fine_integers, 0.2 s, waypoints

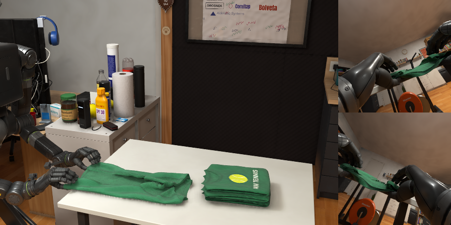R 434 -86 814, 90 33 -29, 31 0 95, 29, tips 15 24 124, 21 68 126, 4 68 125, -12 67 122, -28 72 110. L 435 57 814, 89 -35 -29, -31 0 -95, 26, tips 15 -25 125, 21 -66 126, 4 -66 126, -12 -67 122, -28 -68 109. Base. Camera 1188 -1193 1531, -30 90 -32, 95 32 0
43371,-8625,81369,13048,16687,13344,2910,1510,2398,12450,2088,6795,12552,434,6822,12515,-1246,6689,12202,-2775,7190,10958,43487,5660,81382,-12918,16889,-13478,2626,1540,-2492,12486,2095,-6591,12587,393,-6644,12573,-1243,-6711,12206,-2795,-6813,10934,0,0,0

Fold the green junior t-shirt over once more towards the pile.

43174,-8638,80955,13051,16690,13342,2008,1506,2824,12448,2088,6195,12552,434,6322,12515,-1246,6089,12202,-2775,6690,10958,43390,5638,80973,-12918,16893,-13476,1572,1540,-3092,12486,2096,-6092,12587,393,-6044,12573,-1243,-6111,12206,-2795,-6313,10934,10,3,0
